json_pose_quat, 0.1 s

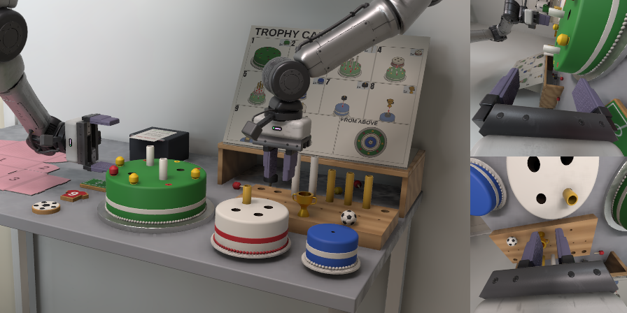R -164 -182 130, 1 0 -100, 67 74 1, 26. L 148 96 111, -64 -77 0, 0 0 -100, 94. Base. Camera -1219 235 465, 92 -29 -26, -29 -96 4
{"right": {"position": [-0.164, -0.182, 0.130], "rotation": [0.002, 0.360, 0.933, 0.002], "gripper": 0.026}, "left": {"position": [0.148, 0.096, 0.111], "rotation": [0.241, -0.241, -0.665, 0.665], "gripper": 0.094}, "base": [0.000, 0.000, 0.000]}

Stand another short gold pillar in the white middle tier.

{"right": {"position": [-0.154, -0.242, 0.129], "rotation": [0.001, 0.360, 0.933, 0.002]}, "left": {"position": [0.148, 0.096, 0.110]}}
